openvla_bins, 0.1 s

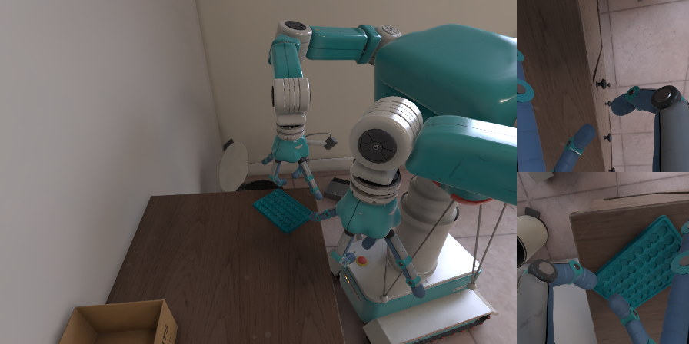R 75 21 745, 5 81 58, -79 39 -48, 20, tips 0 -17 111, 93 0 111, 0 17 111, -93 0 111. L 156 127 486, 4 81 59, 78 -39 48, 26, tips 0 19 112, 94 0 111, 0 -20 111, -96 0 109. Camera 1278, -8 -79 -61

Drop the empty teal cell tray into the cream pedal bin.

130 134 126 128 128 128 40 128 128 128 128 128 128 128 128 128 128 128 128 129 129 127 128 128 128 53 128 128 128 128 128 128 128 128 128 128 128 128
